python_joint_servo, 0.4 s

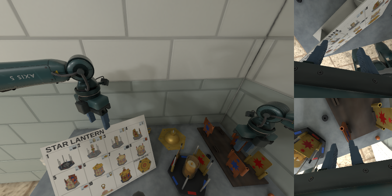R joints 98 89 -106 111 -92 82 35, 356 -444 190, 0 1 -100, -22 -97 -1, 27. L joints 113 42 -100 110 -72 90 -145, 414 158 333, 0 1 -100, -52 -85 -1, 68. Torso joints 489. Base. Camera 119 -6 619, 85 -6 -53, -7 -100 0
right.servo_j([1.707, 1.559, -1.858, 1.939, -1.614, 1.427, 0.607])
right.gripper.move(0.027)
left.servo_j([1.974, 0.737, -1.744, 1.918, -1.262, 1.572, -2.538])
left.gripper.move(0.068)
torso.move(0.489)
base.move(0.000, 0.000, 0.000)

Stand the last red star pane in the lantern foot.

right.servo_j([1.671, 1.645, -1.810, 1.698, -1.590, 1.435, 0.103])
right.gripper.move(0.033)
